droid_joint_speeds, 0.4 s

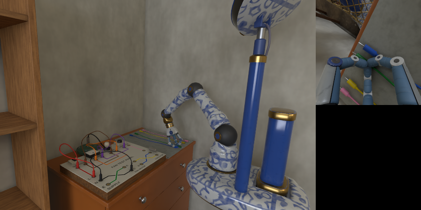R joints 31 47 13 89 -18 71 -9, 433 -194 906, -44 1 -90, 90 -1 -44, 3, tips 0 -11 128, 8 1 132, -9 3 131. Torso joints 573. Base. Camera -158 940 1439, 55 -81 -18, -82 -57 4

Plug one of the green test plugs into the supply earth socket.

[0.08, -0.46, 0.06, 0.20, 0.09, 0.02, -0.10, 1.00, 0.000, 0.003, 0.000, -0.003, -0.002, 0.000, 0.002, -0.003, -0.002, 0.001, 0.000, 0.000, 0.000]
